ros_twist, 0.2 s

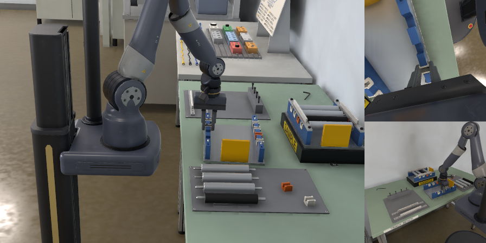R 343 137 49, 0 0 -100, -100 7 0, 22. Base. Camera 181 -1448 756, 4 92 -40, 100 -3 4

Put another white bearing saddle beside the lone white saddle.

twist: {linear: {x: -0.001, y: 0.000, z: -0.004}, angular: {x: 0.00, y: 0.00, z: -0.04}}
gripper: {position: 0.037}
cmd_vel: {linear: {x: 0.000, y: 0.000}, angular: {z: 0.00}}
